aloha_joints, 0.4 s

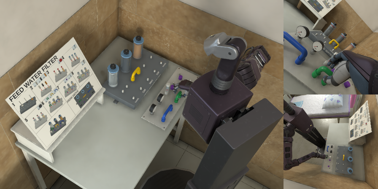R joints 42 63 -106 112 -40 -37 107, 367 -184 52, 24 11 -97, 88 40 26, 30, tips 13 18 104, 20 60 105, 5 60 105, -8 34 55, -18 33 50. Torso joints 783. Base. Camera -347 673 1475, 46 -39 -80, -57 -82 7
[0.728, 1.105, -1.843, 1.961, -0.692, -0.653, 1.872, 0.37, 0.013, 0.018, 0.104, 0.020, 0.060, 0.105, 0.005, 0.060, 0.105, -0.008, 0.034, 0.055, -0.018, 0.033, 0.050, 0.783, 0.000, 0.000, 0.000]

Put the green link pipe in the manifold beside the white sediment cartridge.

[0.722, 1.102, -1.839, 1.957, -0.692, -0.660, 1.878, 0.35, 0.013, 0.020, 0.104, 0.020, 0.058, 0.105, 0.005, 0.058, 0.105, -0.008, 0.034, 0.055, -0.018, 0.033, 0.050, 0.783, 0.000, 0.000, 0.000]
